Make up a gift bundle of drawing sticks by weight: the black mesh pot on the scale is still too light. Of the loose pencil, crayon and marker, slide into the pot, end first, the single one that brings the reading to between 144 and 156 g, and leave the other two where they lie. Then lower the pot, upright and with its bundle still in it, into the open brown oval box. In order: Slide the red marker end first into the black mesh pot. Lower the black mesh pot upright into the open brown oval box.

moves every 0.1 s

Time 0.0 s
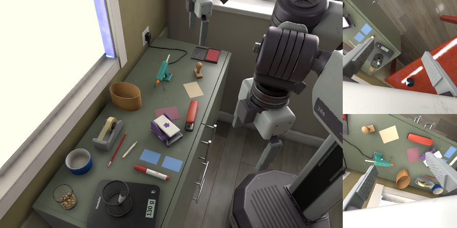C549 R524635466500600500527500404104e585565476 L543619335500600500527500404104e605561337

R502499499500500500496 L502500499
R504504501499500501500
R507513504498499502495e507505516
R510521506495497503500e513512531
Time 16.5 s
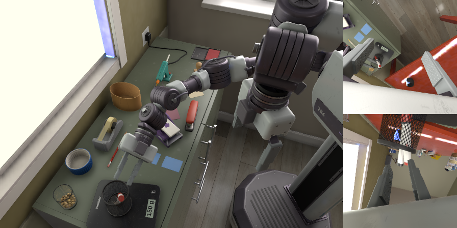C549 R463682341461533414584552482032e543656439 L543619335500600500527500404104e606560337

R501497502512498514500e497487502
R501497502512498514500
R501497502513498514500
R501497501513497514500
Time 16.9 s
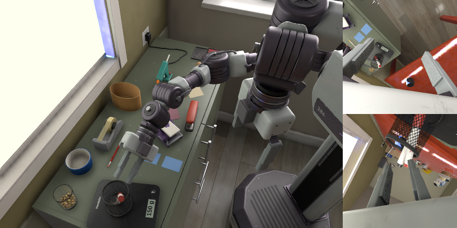C549 R463681342456539419571570496032e542651442 L543619335500600500527500404104e606560337

R501497500513497514500
R501497501513497513500
R502498501513496513500
R501497501513496513500
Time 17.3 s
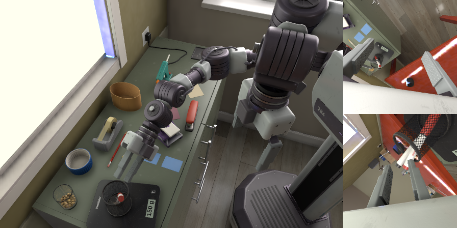C549 R463681342452545425555582514032e541646442 L543619335500600500527500404104e606560337

R502498500514496513500
R502497500514496512500
R502497500514496512500
R502497500514496512500
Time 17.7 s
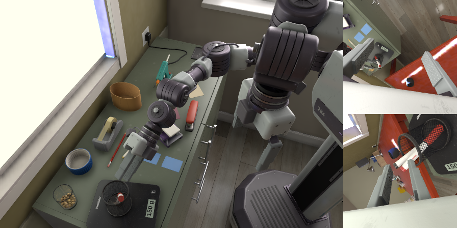C549 R463680342447551432538586535032e540641440 L543619335500600500527500404104e606560337

R501497500514496512500
R501498500514496511500
R502497500514495511500
R502498500515495511515
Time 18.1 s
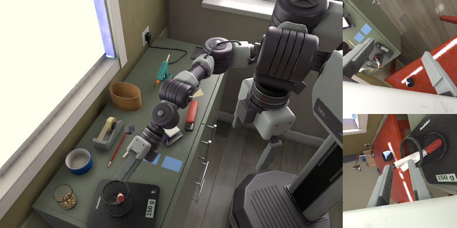C549 R463679342443555439520582554032e540635438 L543619335500600500527500404104e606560337

R502497500515495511500
R502498500515495511528
R502498500515495510500
R502498499515495510528e502486485
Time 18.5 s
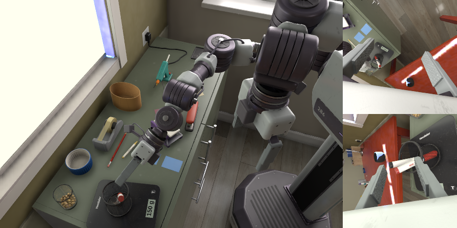C549 R463679342438558447503569572062e540630434 L543619335500600500527500404104e606560337

R502498500515495510500
R503498500515494509525
R502498500516494509500
R502498500516495509519
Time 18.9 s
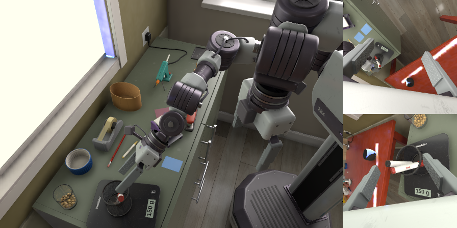C549 R463679342435560454489553584092e541624429 L543619335500600500527500404104e606560337

R502498500516495508500
R503498500516494508500
R502498500516494508500
R503499499515494508500
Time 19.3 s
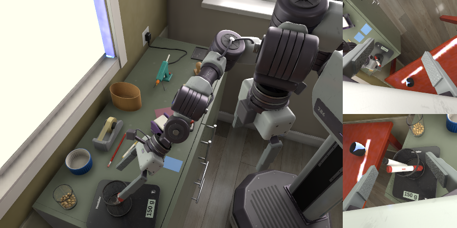C549 R464678342430561464474526593104e543620422 L543619335500600500527500404104e606560337

R503498500515495507500
R503498500514495506500
R503499500512496505500
R503499499509497504500
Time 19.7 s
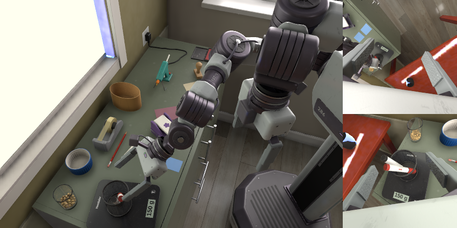C549 R465678342427562471466505594104e545617417 L543619335500600500527500404104e606560337

R503499499507498503500
hold
R502499500
R502499500500500500500
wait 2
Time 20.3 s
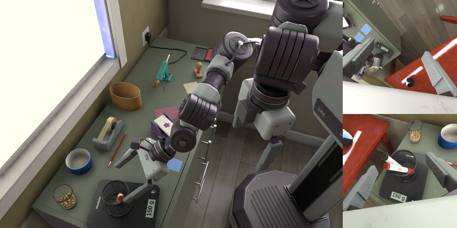C549 R465678341426561472465500594104e546616414 L543619334500600500527500404104e606560337

hold
hold
hold
R500499501
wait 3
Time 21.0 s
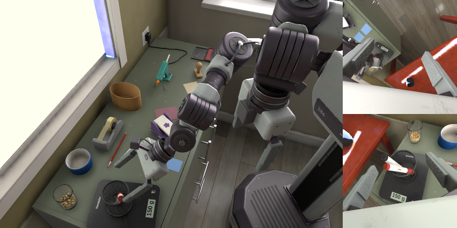C549 R465678341426561472465500594104e546616414 L543619335500600500527500404104e606560337

R498506499
R493513498
R489520497
R488522496
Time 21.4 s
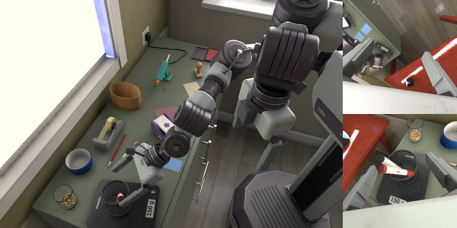C549 R461685340426562472465500594104e546621411 L543619335500600500527500404104e606560337

R489521495
R490517497
R493513498
R496508499
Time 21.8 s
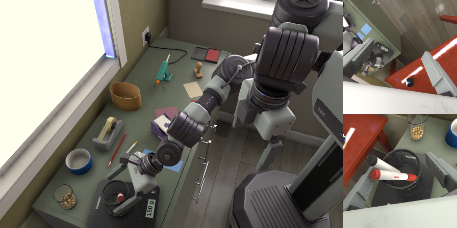C549 R456692338426562472465500594104e547629405 L543619334500600500527500404104e606560337

R499503500
hold
hold
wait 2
R501500501500500500469
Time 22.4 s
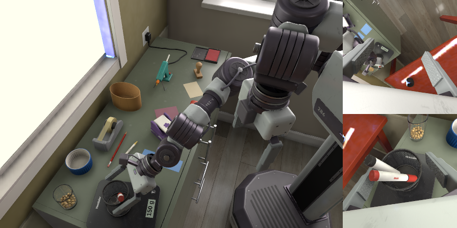C549 R456693338426561472465500594104e547630404 L543619334500600500527500404104e606560337

R501502500
hold
hold
hold
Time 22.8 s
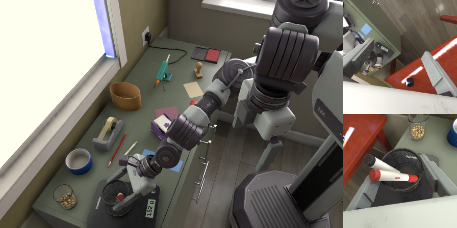C549 R456694338426562472465500594079e548631404 L543619334500600500527500404104e606560337

hold
hold
hold
R501498501500500500490
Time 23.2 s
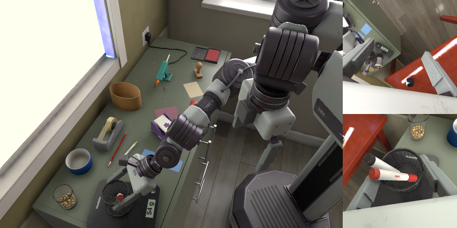C549 R456694338426562472465500594079e548631404 L543619334500600500527500404104e606560337

R501497502
R502491502
R502484502
R502476503
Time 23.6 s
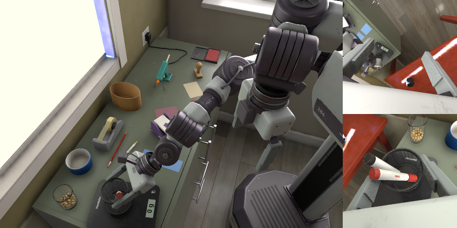C549 R455690338426562472465500594078e547629404 L543619334500600500527500404104e606560337

R502472505
R502473507
R501476508
R501483507
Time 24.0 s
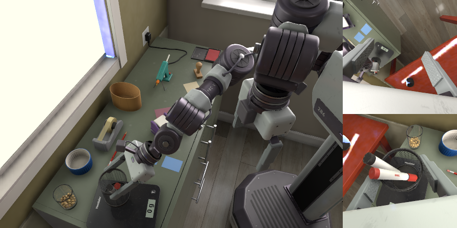C549 R455679341426562472465500594078e547622408 L543619335500600500527500404104e606560337

R501488506
hold
R502497501
hold
hold
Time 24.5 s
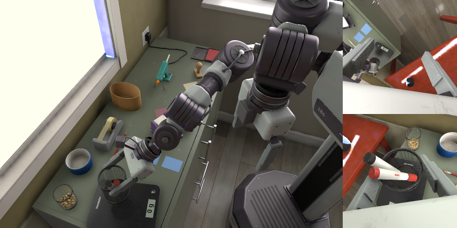C549 R455677342426562472465500594078e546620409 L543619334500600500527500404104e606560337

R501494508e500495503
R501490517500498500500
R499487527500496500500
R498488534500494500500
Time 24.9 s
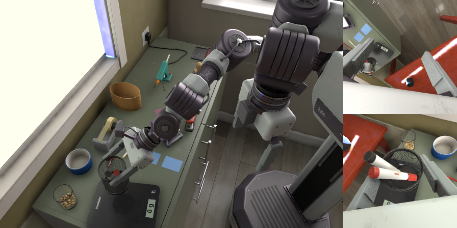C549 R455674349427562470461500592078e545615417 L543619334500600500527500404104e606560337

R497489543500491500500
R497490548500488500500
R497492551499487500500
R497494552499488500500
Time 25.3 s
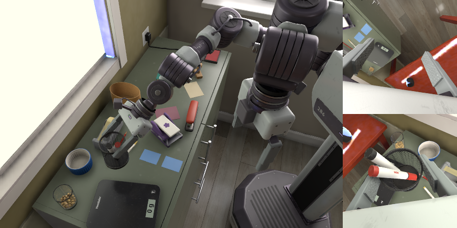C549 R453670370434562458446500584078e543611442 L543619335500600500527500404104e606560337

R497496553500489500500
R498496551500489500500
R498496551500490500500
R498497552500492500500
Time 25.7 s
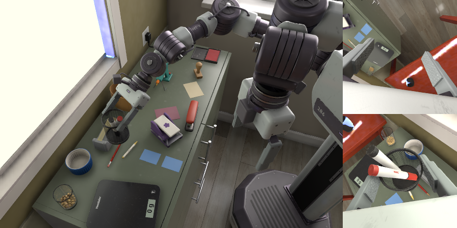C549 R451669393441562448434501575078e546612462 L543619335500600500527500404104e606560337

R499498553500493500500
R500499553500493500500
R501499553500493500500
R501499551500494500500
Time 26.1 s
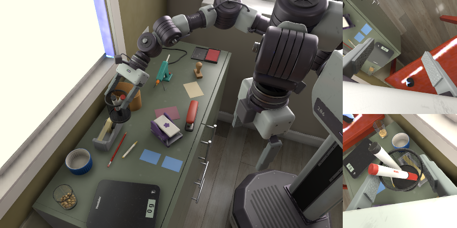C549 R450670416447562442426501568078e550615475 L543619335500600500527500404104e606560337

R501499546500496500500
R501500541500497501500
R501500533
R501500527
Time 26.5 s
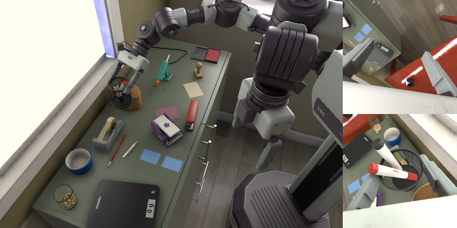C549 R450670433449561439424501565078e552617482 L543619335500600500527500404104e606560337

R501499520501500500500
R501500513
R501499505500500500500
hold
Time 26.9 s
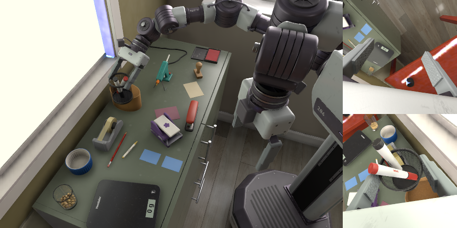C549 R449671438449562440424501565078e553617483 L543619335500600500527500404104e606560337

R502498499
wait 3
R502497498
hold
hold
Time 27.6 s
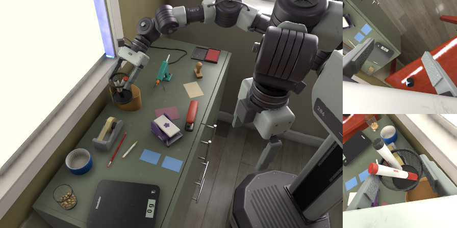C549 R449670438449562440424501565078e553617483 L543619335500600500527500404104e606560337

hold
R502498506
R501498515
R501499524
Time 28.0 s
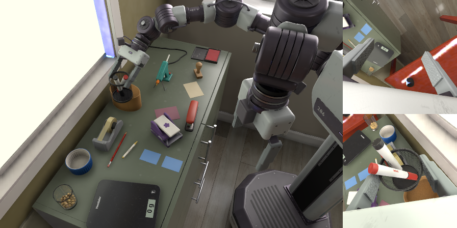C549 R449670440449562440424501565078e553618483 L543619335500600500527500404104e606560337

R500501529
R500503530
R500505526501500500500
R501509518
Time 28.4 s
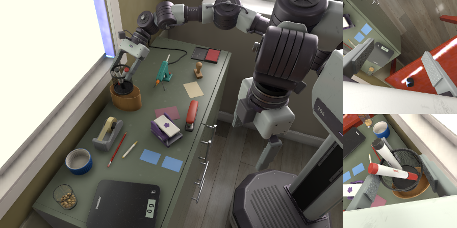C549 R448672453450562440424501564078e552621483 L543619335500600500527500404104e606560337

R501512510
R502517504
R502518500
R503521499
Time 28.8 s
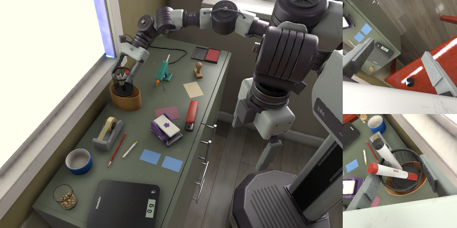C549 R448680456450562440424500564078e552626483 L543619335500600500527500404104e606560337

R503522499
R503523499
R502524499
R502521499
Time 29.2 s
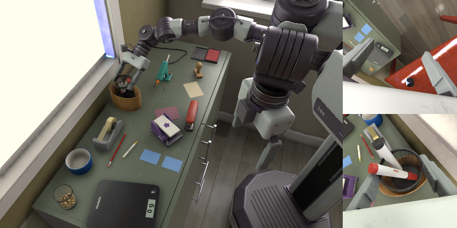C549 R448691456450562440424500564078e551633482 L543619335500600500527500404104e606560337

R502517499
R503512499
R503508499
hold
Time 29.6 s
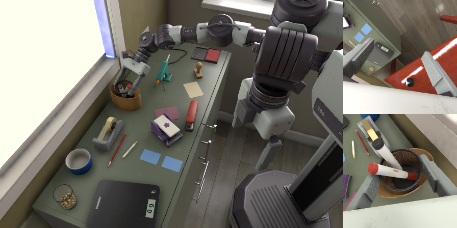C549 R448697456450562440424500565078e550638480 L543619335500600500527500404104e606560337

hold
hold
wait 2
R504498498
hold
